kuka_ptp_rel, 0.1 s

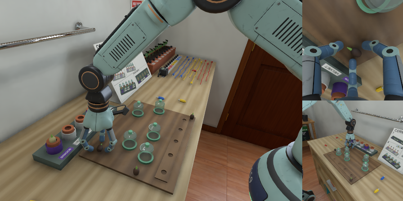R joints -6 50 83 -1 41 -106, 562 62 26, 0 0 -100, -39 92 0, 44, tips 0 -30 147, 26 15 147, -26 15 147. Torso joints 292. Base. Camera 279 454 481, 26 -83 -49, -93 -35 11

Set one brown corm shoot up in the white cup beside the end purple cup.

GRIP(42.4)
SET_index({index_x -0.9, index_y -0.9, index_z 0.0})
SET_middle({middle_x 0.9, middle_y -1.0, middle_z -0.1})
